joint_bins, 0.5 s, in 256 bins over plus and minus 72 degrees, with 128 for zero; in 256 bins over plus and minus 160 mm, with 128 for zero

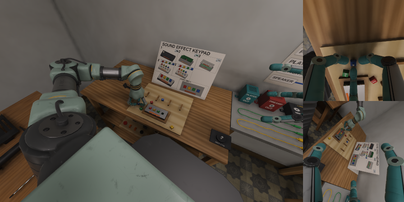R joints 69 46 -39 106 141 -89 61, 479 -106 341, 6 87 -49, 90 16 39, 142, tips 0 -82 147, 71 41 147, -71 41 147. L joints 65 72 -81 116 -134 97 49, 389 385 17, 0 1 -100, 83 55 1, 26, tips 0 22 133, 18 -11 133, -18 -10 133. Torso joints 299. Base. Camera 87 47 570, 51 39 -76, 60 -80 0

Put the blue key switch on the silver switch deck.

128 128 128 128 128 128 128 255 128 128 128 128 128 128 128 128 128 128 128 128 128 128 128 128 25 128 123 128 124 131 128 132 130 128 128 128 128 128
